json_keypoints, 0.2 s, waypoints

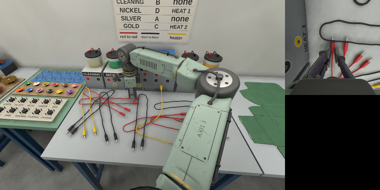R 766 92 819, 1 -4 -100, -100 -10 0, 11. Base. Camera 240 5 1301, 75 5 -66, 6 -100 0
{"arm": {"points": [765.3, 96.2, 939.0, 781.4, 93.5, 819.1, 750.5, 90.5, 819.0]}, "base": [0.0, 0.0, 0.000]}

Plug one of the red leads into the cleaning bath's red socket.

{"arm": {"points": [755.9, 127.2, 956.7, 766.7, 124.0, 836.8, 746.5, 122.0, 836.8]}, "base": [0.1, 0.0, 0.000]}
